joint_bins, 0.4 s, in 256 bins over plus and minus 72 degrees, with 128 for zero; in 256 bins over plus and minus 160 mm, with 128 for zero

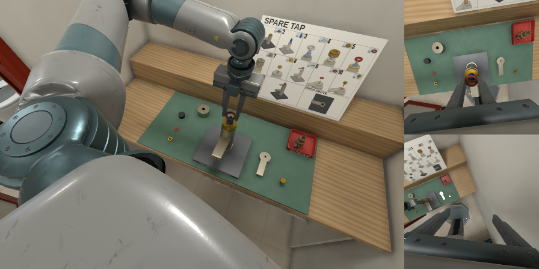R joints 164 18 -129 76 -32 109 -128, 462 -181 777, 4 -13 -99, -22 -97 12, 128. L joints 95 56 -102 129 -92 83 -87, 470 269 233, 0 0 -100, 34 -94 0, 34. Torso joints 854. Base. Head 44 56. Camera 106 52 717, 40 39 -83, 70 -72 0

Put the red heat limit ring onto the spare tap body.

128 128 128 128 128 128 128 255 125 128 127 128 124 126 128 48 128 128 128 128 128 128
